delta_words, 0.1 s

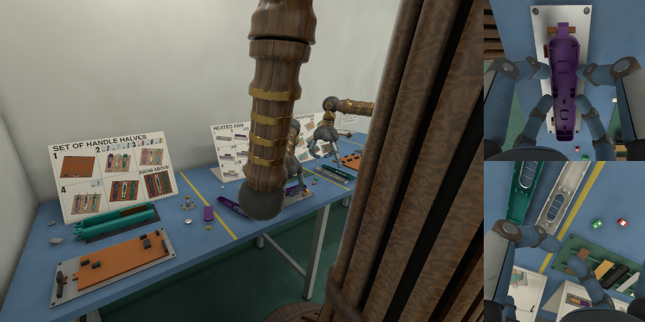R 440 436 1093, 0 100 0, -97 0 -24, 23, tips 0 -21 163, 146 0 157, 0 21 163, -146 0 157. L 185 489 820, -1 100 0, -97 -1 23, 53, tips 0 36 178, 38 -1 178, 1 -37 178, -36 1 178. Base. Camera 1339, 1 39 92, 100 -2 0

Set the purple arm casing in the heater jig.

R right 0 open 1t500500500i500500500m500500500r500500500 L right 2 down 6 near 2 tipaway 0 close 15t501494497i490507496m493508497r509493496 B500500500
